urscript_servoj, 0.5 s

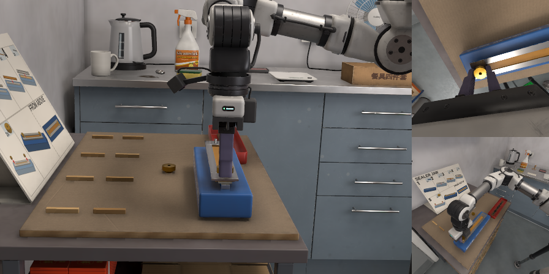R joints -7 101 -93 102 -79 85 93, 510 429 90, -1 0 -100, 24 -97 0, 25. Torso joints 649. Base. Camera 316 1296 349, 25 -94 -23, -96 -26 4
servoj([-0.1157, 1.7617, -1.6153, 1.7742, -1.3852, 1.4872, 1.6303])
rq_move(197)
set_torso([0.649])
set_base([0.000, 0.000, 0.0000])

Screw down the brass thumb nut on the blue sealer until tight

servoj([-0.1254, 1.8275, -1.6697, 1.7699, -1.3342, 1.4294, 2.7393])
rq_move(210)
